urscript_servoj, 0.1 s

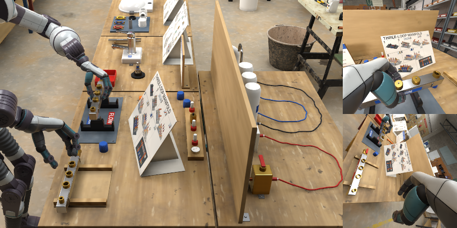R joints 65 110 -64 119 110 -33 -63, 489 -589 334, 37 -30 -88, 58 82 -4, 52, tips 21 22 153, 30 94 155, 6 94 155. L joints 36 55 -50 135 27 -60 79, 497 76 152, 0 -48 -88, -100 1 -1, 29, tips 21 -34 153, 30 -84 154, 5 -84 154. Torso joints 544. Base. Camera 813 -1602 1185, 2 83 -56, 100 -2 1
servoj([1.1292, 1.9246, -1.1214, 2.0747, 1.9127, -0.5698, -1.0967]) # right
rq_move(144) # right
set_thumb([0.021, 0.022, 0.153]) # right
set_index([0.030, 0.094, 0.155]) # right
set_middle([0.006, 0.094, 0.155]) # right
servoj([0.6217, 0.9538, -0.8733, 2.3581, 0.4644, -1.0420, 1.3725]) # left
rq_move(192) # left
set_thumb([0.021, -0.034, 0.153]) # left
set_index([0.030, -0.084, 0.154]) # left
set_middle([0.005, -0.084, 0.154]) # left
set_torso([0.544])
set_base([0.000, 0.000, 0.0000])

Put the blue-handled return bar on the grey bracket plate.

servoj([1.1285, 1.9246, -1.1208, 2.0740, 1.9112, -0.5705, -1.0956]) # right
set_index([0.030, 0.094, 0.154]) # right
set_middle([0.006, 0.094, 0.154]) # right
servoj([0.5329, 1.0312, -0.8648, 2.3978, 0.4104, -0.9745, 1.4047]) # left
rq_move(224) # left
set_thumb([0.028, -0.072, 0.138]) # left
set_index([0.029, -0.058, 0.145]) # left
set_middle([0.006, -0.071, 0.149]) # left
set_base([0.000, 0.000, -0.0001])
